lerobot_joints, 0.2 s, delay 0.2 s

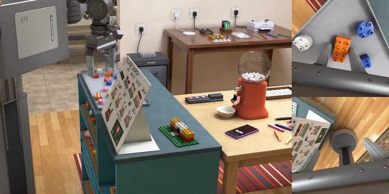R joints 141 -1 -131 108 -36 38 -161, 455 -38 363, 0 0 -100, 0 -100 0, 110. L joints 97 119 -145 51 -46 25 -60, -105 812 24, 0 0 -100, 100 -8 0, 44. Torso joints 775. Base. Camera 1295 -1184 803, -47 81 -36, 86 51 2
{"right_j1.pos": 141.2, "right_j2.pos": -1.3, "right_j3.pos": -130.5, "right_j4.pos": 107.8, "right_j5.pos": -36.0, "right_j6.pos": 37.8, "right_j7.pos": -161.2, "right_grip.pos": 100, "left_j1.pos": 96.9, "left_j2.pos": 118.8, "left_j3.pos": -145.4, "left_j4.pos": 51.3, "left_j5.pos": -46.0, "left_j6.pos": 25.3, "left_j7.pos": -60.0, "left_grip.pos": 40, "t1.pos": 775.0, "forward.pos": 0.0, "left.pos": 0.0, "turn_left.pos": 0.0}

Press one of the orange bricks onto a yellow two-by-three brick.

{"right_j1.pos": 141.2, "right_j2.pos": -1.3, "right_j3.pos": -130.5, "right_j4.pos": 107.9, "right_j5.pos": -36.0, "right_j6.pos": 37.7, "right_j7.pos": -161.2, "right_grip.pos": 100, "left_j1.pos": 96.9, "left_j2.pos": 118.7, "left_j3.pos": -145.4, "left_j4.pos": 51.5, "left_j5.pos": -46.0, "left_j6.pos": 25.2, "left_j7.pos": -59.9, "left_grip.pos": 2, "t1.pos": 775.0, "forward.pos": 0.0, "left.pos": 0.0, "turn_left.pos": 0.0}
